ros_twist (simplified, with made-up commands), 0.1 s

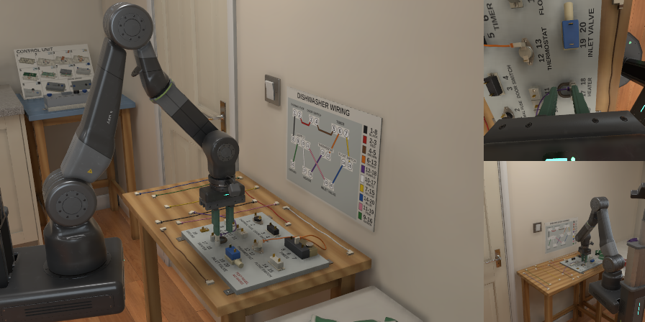R 436 3 59, -1 0 -100, -96 -27 1, 26. Base. Camera 215 -1306 723, 19 92 -34, 98 -21 -1

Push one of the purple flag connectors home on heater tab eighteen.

twist: {linear: {x: 0.000, y: 0.000, z: 0.000}, angular: {x: 0.00, y: 0.00, z: 0.00}}
gripper: {position: 0.026}
cmd_vel: {linear: {x: 0.000, y: 0.000}, angular: {z: 0.00}}
